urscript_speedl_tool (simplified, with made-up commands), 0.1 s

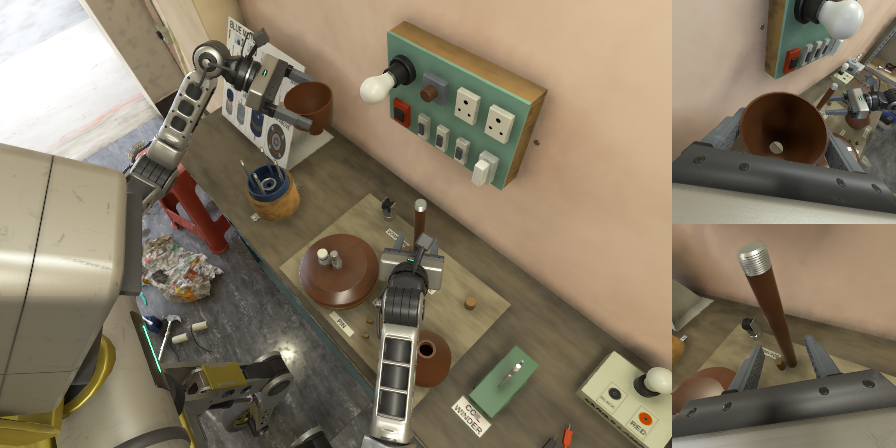R 62 731 412, 21 50 84, 97 0 -24, 57. L -129 546 647, 85 50 -18, -21 0 -98, 96. Base. Camera 1624, -12 83 54, 99 14 0

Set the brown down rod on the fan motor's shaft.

right: speedl(in_tool([-0.002, 0.000, 0.087, 0.00, 0.00, 0.00]), a=5)
right: rq_move(123)
left: speedl(in_tool([0.000, 0.000, 0.000, 0.00, 0.00, 0.00]), a=5)
left: rq_move(40)
set_base([0.000, 0.000, 0.00])
